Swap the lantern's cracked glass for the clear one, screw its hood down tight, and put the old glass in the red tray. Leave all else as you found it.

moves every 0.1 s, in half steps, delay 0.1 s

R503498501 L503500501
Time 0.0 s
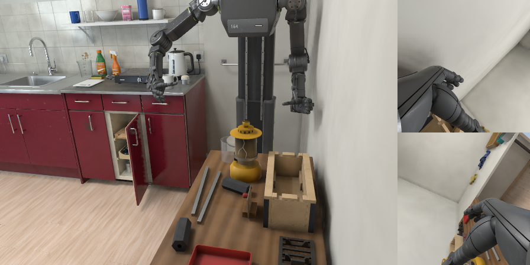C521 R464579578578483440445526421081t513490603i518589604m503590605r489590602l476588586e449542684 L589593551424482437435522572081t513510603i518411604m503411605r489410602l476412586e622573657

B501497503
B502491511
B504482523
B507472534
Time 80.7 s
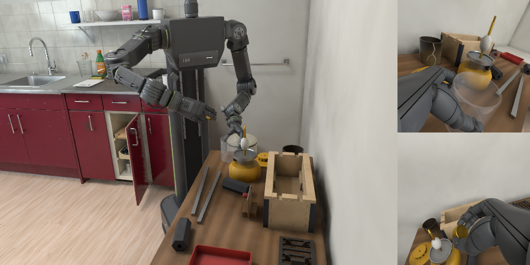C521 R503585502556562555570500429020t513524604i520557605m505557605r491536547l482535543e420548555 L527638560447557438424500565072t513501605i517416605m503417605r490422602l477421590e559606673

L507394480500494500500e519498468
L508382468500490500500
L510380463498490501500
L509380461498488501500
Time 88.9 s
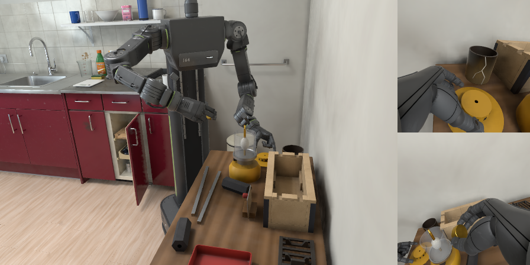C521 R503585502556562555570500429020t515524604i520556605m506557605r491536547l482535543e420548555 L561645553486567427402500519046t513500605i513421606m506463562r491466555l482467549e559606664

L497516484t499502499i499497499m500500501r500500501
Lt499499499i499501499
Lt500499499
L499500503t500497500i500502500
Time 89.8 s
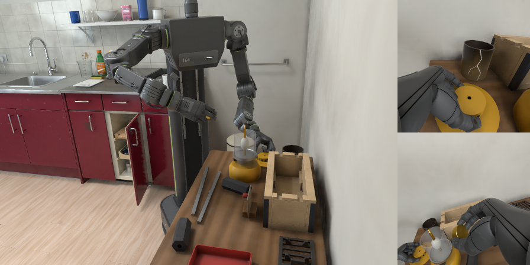C521 R503585502556562555570500429020t513524604i519556605m505557605r491536547l482535543e420548555 L561648550486567427402500519038t512495605i512426606m505463562r491466556l482467550e557607659

Lt500497500i500504500
Lr500500499
Lt501491500i501510500m500500498r500500498l500499499
Lt501484499i501517499m500500497r500500497l500500498
Lt501482498i501517498
Lt502481498i502518498m500500497r500500498l501500498
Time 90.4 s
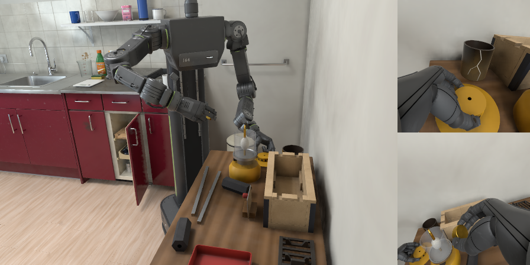C521 R503585502556562555570500429020t513524604i519556605m505557605r491536547l482535543e420548555 L561648550486567427402500519035t512493605i512429606m505463560r491466554l482467549e557607659

Lt501481498r500500498l501499498
Lm500500497r500500498
Lr500500498l500500498
hold
Rt500516495m501493497 L501484502m500500498r500500498l500500498
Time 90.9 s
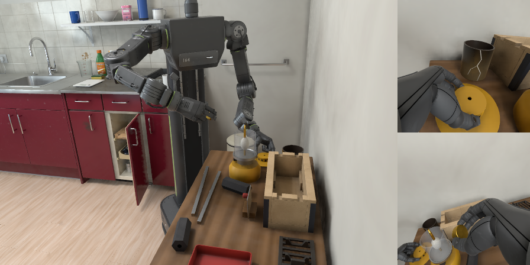C521 R503585502556562555570500429020t513524604i519556605m505557605r491536547l482535543e420548555 L561648550486567427402500519034t512493605i513429606m505463556r492466551l482467546e557607659

L501456502
L498422501498502501500t502481498m500500498r500499498
L495394498496504502500
L493376494492506501500
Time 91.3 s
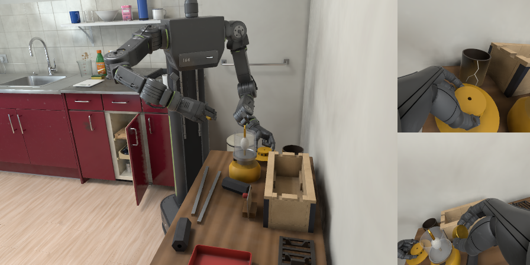C521 R503585502556562555570500429020t512524604i519556605m505558605r491536547l482535543e420548555 L560640549485567427402500520034t512492605i513429606m505463554r492466549l482466544e558606660

L491368489490506502500
L490368487490506502500m500499499r500499499l500499499
L488368488488508503500
L485370485490510502500e496498460
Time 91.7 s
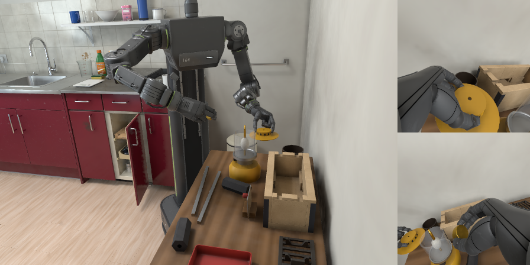C521 R503585502556562555570500429020t512524604i519556605m505558605r491536547l482535543e420548555 L558613547481562424403500524034t512493605i513429606m505462553r492465548l482466543e562605657

L477372477490510502500e477500447
L461390460494510501500e465498424
L442416440497510499500
L425448421504510498500
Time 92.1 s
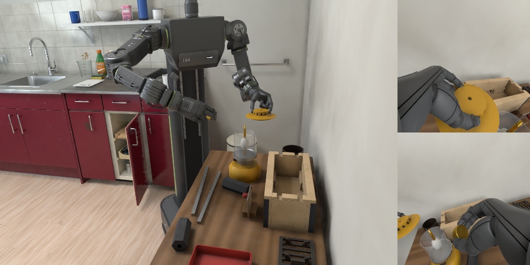C521 R503584502556562555570500429020t512524604i519556605m505558605r491536547l482535543e420548555 L553595542477559423404500529034t512493605i513429606m505462553r492465548l482466543e559605649

L418476409507510497500
L423500418511508495500
L442520440513506494500
L466524467511504495500
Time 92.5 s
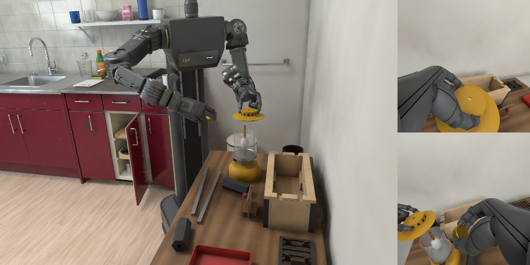C521 R503585502556562555570500429020t512524604i519556605m505558605r491536547l482535543e420548555 L539592526474564428406500534034t512493605i513429606m505462553r492465548l482466543e551601631

L486516487
hold
Lt503481498i501518498r500499499l500499500
hold
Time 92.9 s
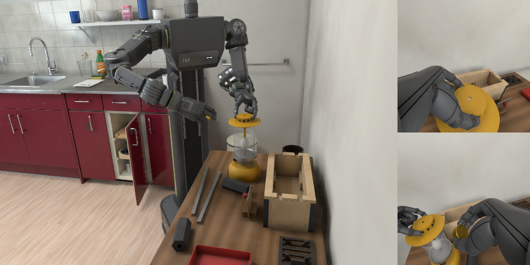C521 R503585502556562555570500429020t512524604i519556605m505558605r491536547l482535543e420548555 L536594523474567431407501536034t512493605i513429606m505462553r492465548l482465543e548599626

Rt503516495
L502510504
L503528503499500503500
L503542503
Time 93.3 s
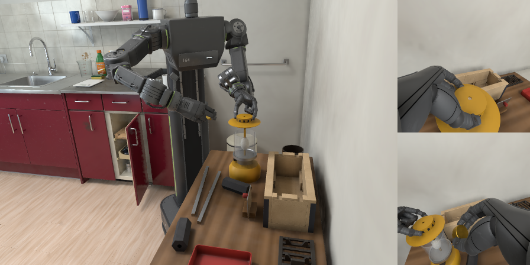C521 R503585502556562555570500429020t513524604i519556605m505557605r491536547l482535543e420548555 L536596523474567431407501536034t514493605i513429606m505462553r492464547l482465543e549600627

L503546503499500503500
L502542504
L502534504
L502522504
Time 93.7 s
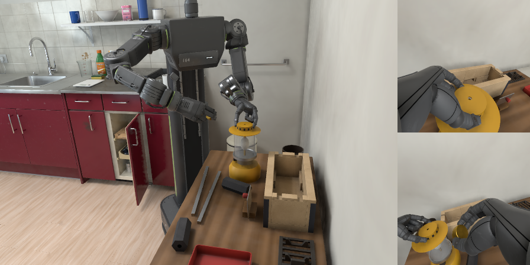C521 R503585502556562555570500429020t513524604i519556605m505557605r491536547l482535543e420548555 L536604523473566430407499535034t514493605i513429606m505462553r492464547l482465543e549601630

L502510504
hold
hold
L501500502
hold
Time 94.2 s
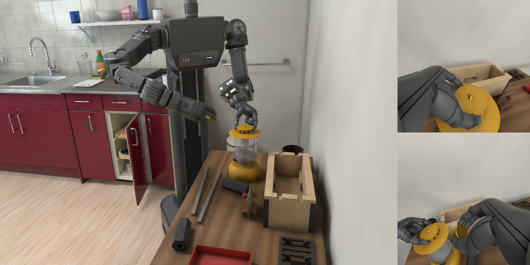C521 R503585502556562555570500429020t513524604i519556605m505557605r491536547l482535543e420548555 L536606523473566430407500536034t514493605i513429606m505462553r492464547l482465543e549601631

Lt500490499i500509499
Lt499500500i500501500
L502498506t500501500i500499500
L503496507t500501500i500499500
L506488515t500502500i500498500
L509476527t500502500i500497500
L516460541t500508500i500492500m500501504r500502502l500502502
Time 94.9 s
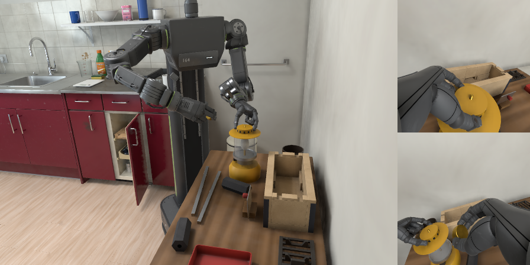C521 R503585502556562555570500429020t513524604i519556605m505557605r491536547l482535543e420548555 L537605524473567430407499536038t514495605i513427605m505462553r492464547l482465543e549602631

L522450556t500513499i500487499m500502506r500502503l500501502
L524472561493500503500t499513498i500488498m500501506r500501505l500502504
L523520558483500505500m500500505r500501504l500500503
L519566549475500508500m500500504l500500502
